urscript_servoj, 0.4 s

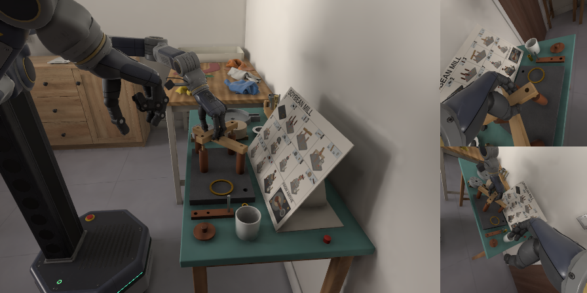R joints 76 88 -47 72 101 -103 -40, 441 -448 1100, 0 0 -100, 75 66 0, 40, tips 15 19 125, 24 74 126, 6 75 126, -10 40 66, -21 39 59. L joints 3 83 -87 63 71 -54 19, 582 -116 895, 0 0 -100, -71 71 0, 23, tips 15 -28 124, 24 -66 125, 7 -66 125, -10 -43 56, -22 -42 51. Torso joints 519. Base. Camera 558 -886 1301, 6 86 -51, 100 -7 -1
servoj([1.3338, 1.5276, -0.8186, 1.2631, 1.7585, -1.8011, -0.6903]) # right
rq_move(148) # right
set_thumb([0.015, 0.019, 0.125]) # right
set_index([0.024, 0.074, 0.126]) # right
set_middle([0.006, 0.075, 0.126]) # right
set_ring([-0.010, 0.040, 0.066]) # right
set_little([-0.021, 0.039, 0.059]) # right
servoj([0.0547, 1.4543, -1.5200, 1.1054, 1.2472, -0.9399, 0.3263]) # left
rq_move(194) # left
set_thumb([0.015, -0.028, 0.124]) # left
set_index([0.024, -0.066, 0.125]) # left
set_middle([0.007, -0.066, 0.125]) # left
set_ring([-0.010, -0.043, 0.056]) # left
set_little([-0.022, -0.042, 0.051]) # left
set_torso([0.519])
set_base([0.000, 0.000, 0.0000])

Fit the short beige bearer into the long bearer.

set_thumb([0.015, 0.019, 0.124]) # right
set_middle([0.006, 0.074, 0.125]) # right
set_ring([-0.010, 0.040, 0.065]) # right
set_little([-0.021, 0.038, 0.059]) # right
servoj([0.0515, 1.4416, -1.5405, 1.1144, 1.2032, -0.9239, 0.3503]) # left
rq_move(233) # left
set_thumb([0.017, -0.044, 0.119]) # left
set_index([0.023, -0.058, 0.123]) # left
set_middle([0.006, -0.059, 0.122]) # left
set_little([-0.021, -0.041, 0.051]) # left
set_base([0.000, 0.000, 0.0004])
